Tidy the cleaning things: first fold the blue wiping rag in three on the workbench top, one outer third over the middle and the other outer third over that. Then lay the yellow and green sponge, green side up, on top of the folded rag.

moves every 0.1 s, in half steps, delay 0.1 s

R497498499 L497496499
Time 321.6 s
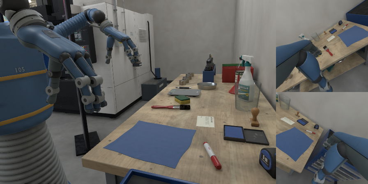C514 R450534382500600500592500460154t526483696i537667699m507668700r478668694e340396422 L470520548500600500408500540154t527517696i537333698m507332700r478331694e400432664

Li499500500m500503500
Li497500500m500531498r500517502
Li493500499m501569477r500566490
Li491500499m503585440r502593454
Lm503562433r504579417
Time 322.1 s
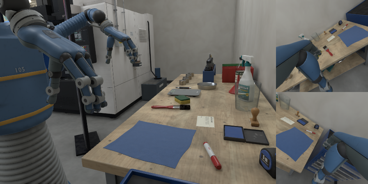C514 R450534382500600500592500460154t526483696i537667699m507668700r478668694e340396422 L470520548500600500408500540140t527517696i534333698m507369695r478358695e400432664

Lm503526453r504536427
hold
Lm500502490r500500488
Lm500500492r500500497
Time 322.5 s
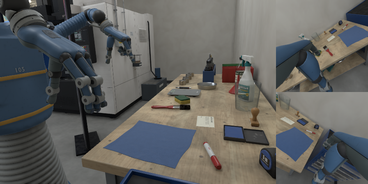C514 R450534382500600500592500460154t526483696i537667699m507668700r478668694e340396422 L470520548500600500408500540110t527518696i527333697m511430627r482435610e400432664

hold
Ri498500500m500487500r500496501
Ri494500500m500452491r500461500
Ri492500499m502417458r501414473
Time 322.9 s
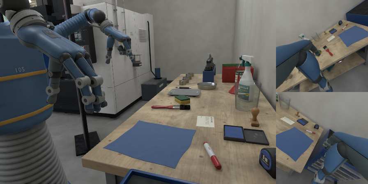C514 R450534382500600500592500460154t526483696i537667698m507665700r478668694e340396422 L470520548500600500408500540110t527518696i527333697m511430620r482435607e400432664

Ri492500499m503422435r503408433
Ri496501499m502455434r504442423
Ri497504498m501486468r503481447
hold
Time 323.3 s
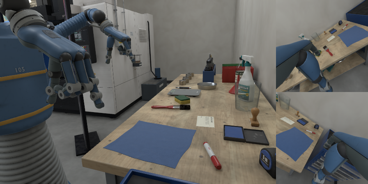C514 R450534382500600500592500460110t526483696i528663699m509573636r481566632e340396422 L470520548500600500408500540110t527518696i527333697m511430619r482435607e400432664

Rm501500494r500499490
Rt500501501i500498501r500501494 Lt500498501i500507502
R499498503t500510502i500490501 L499500487t500490501i500518502
R501500506t500511502i500488501 L506506471t500489502i500518502
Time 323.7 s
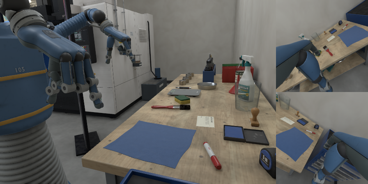C514 R450534382500600500592500460108t526483696i527661699m511570621r482564608e340396422 L470520548500600500408500540109t527517696i527334698m511430619r482435607e400432664

R508502512499502498500i500489499 L515510447499502498500t500489501i500513500
R511506515t500509500i500491499 L523516430t499488500i499512500
R515506519499504498500t500509500i500490500 L526518418499504498500t500489500i500512500
R516506521t500509499i500487500 L527520415499504498500t500489500i500512500
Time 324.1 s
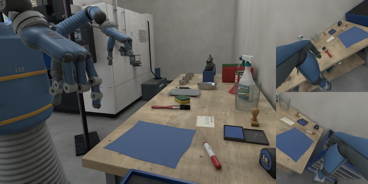C514 R451535384500600500591499460087t527495699i527646700m511570620r482564607e342397424 L472522541500600500408500540084t527503698i527356700m511430619r482435607e405427656

R516506521502504499500t500510500i500487500 L529518414498504496500t500489500i500511500e556484406
R514506522t500510500i500489500 L527518415t500489500i500512500
R514506522500504500500t500512500i500488496 L529520414497504497500t500490500i500512494
R516504521499504498500t500510500i501488491 L529518414t500490500i502512487
